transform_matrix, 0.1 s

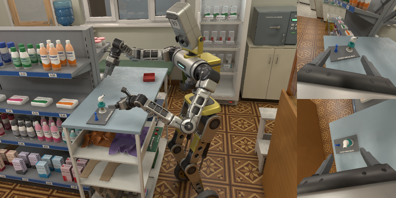R 543 -200 1141, 45 5 -89, -46 -84 -28, 83. L 545 6 1035, 51 -79 -34, -84 -55 2, 95. Base. Camera 759 1317 1751, -27 -84 -47, -94 33 -5
right matrix: 0.762 -0.463 0.452 0.543 -0.538 -0.842 0.045 -0.200 0.359 -0.278 -0.891 1.141; gripper: 0.083
left matrix: 0.199 -0.838 0.508 0.545 -0.274 -0.545 -0.792 0.006 0.941 0.018 -0.338 1.035; gripper: 0.095
base: 0.000 0.000 0.000

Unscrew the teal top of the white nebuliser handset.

right matrix: 0.707 -0.640 0.302 0.571 -0.673 -0.739 0.008 -0.193 0.218 -0.209 -0.953 1.109
left matrix: 0.226 -0.823 0.521 0.555 -0.301 -0.568 -0.766 -0.034 0.927 0.016 -0.376 1.004
